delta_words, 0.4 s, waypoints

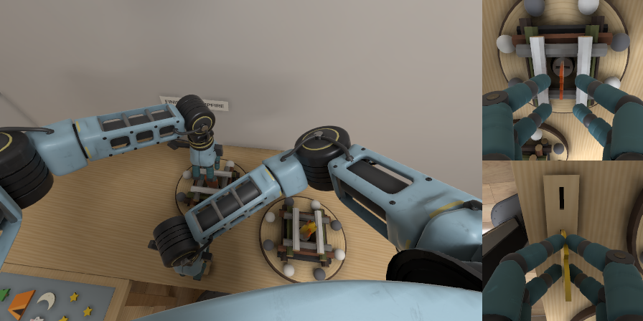R -115 628 96, 0 100 0, 19 0 98, 0, tips 19 -5 131, 19 10 131, -19 8 131, -19 -7 131. L -93 559 329, 2 100 -3, 15 2 99, 24, tips 19 20 131, 19 -20 131, -19 -20 131, -19 20 131. Base. Camera 1463, 0 84 55, 100 0 0

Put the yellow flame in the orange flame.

R right 2 up 37 away 20 cw 7t500513493i500480490m500484492r500516491 L left 45 up 17 away 28 open 15t500508500i500492500m500492500r500509500 B500500500
